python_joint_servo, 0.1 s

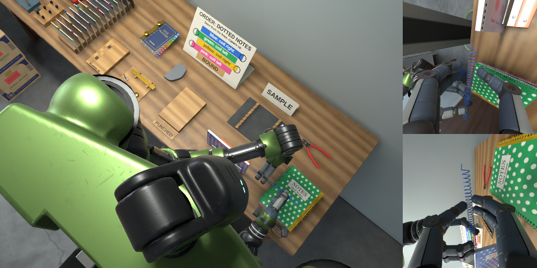R joints -57 -28 79 -132 -83 -43, 370 -132 169, 97 0 -24, -24 -4 -97, 8, tips 0 -13 145, 12 11 146, -12 12 146. L joints -34 9 89 -1 -92 -145, 377 -36 171, -57 -4 -82, 82 -2 -57, 24, tips 0 21 146, 12 -21 147, -12 -21 147. Torso joints 826. Base. Camera 33 -53 1336, 26 23 -94, 65 -76 -1
right.servo_j([-1.002, -0.482, 1.377, -2.296, -1.449, -0.746])
right.gripper.move(0.008)
right.move_thumb(0.000, -0.013, 0.145)
right.move_index(0.012, 0.011, 0.146)
right.move_middle(-0.012, 0.012, 0.146)
left.servo_j([-0.596, 0.156, 1.558, -0.023, -1.611, -2.538])
left.gripper.move(0.024)
left.move_thumb(0.000, 0.021, 0.146)
left.move_index(0.012, -0.021, 0.147)
left.move_middle(-0.012, -0.021, 0.147)
torso.move(0.826)
base.move(0.000, 0.000, 0.000)

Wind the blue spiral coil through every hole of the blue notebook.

right.gripper.move(0.000)
right.move_thumb(0.000, -0.008, 0.143)
right.move_index(0.012, 0.006, 0.144)
right.move_middle(-0.012, 0.006, 0.144)
left.servo_j([-0.594, 0.157, 1.556, -0.018, -1.608, -2.536])
left.gripper.move(0.013)
left.move_thumb(0.000, 0.015, 0.146)
left.move_index(0.012, -0.014, 0.147)
left.move_middle(-0.012, -0.012, 0.147)
